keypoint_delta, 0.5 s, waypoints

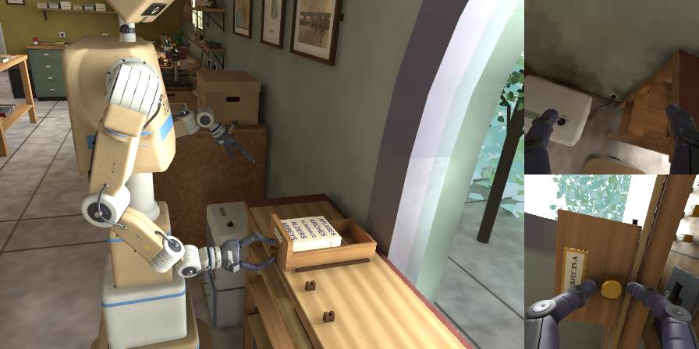R 56 637 912, 96 0 29, 4 99 -15, 37, tips 0 -27 146, 0 26 147. L -53 566 1458, 62 77 18, 55 -25 -80, 126, tips 0 74 146, 0 -74 147. Base. Camera 667, 2 40 92, 100 -5 0

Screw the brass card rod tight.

R464490489500505500500496501t500500500i500501500 L500500500t500500500i500500500 B500500500
